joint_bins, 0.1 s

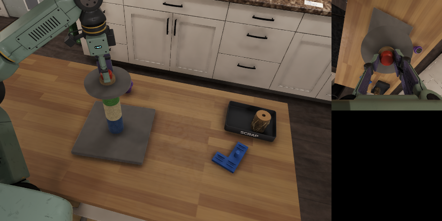R joints -44 124 62 84 55 114 -169, 656 -78 306, 2 -4 -100, 93 37 1, 38. Torso joints 619. Base. Camera 82 -333 806, 67 7 -74, 14 -99 4

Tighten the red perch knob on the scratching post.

128 128 128 128 128 128 128 80 128 128 128 128
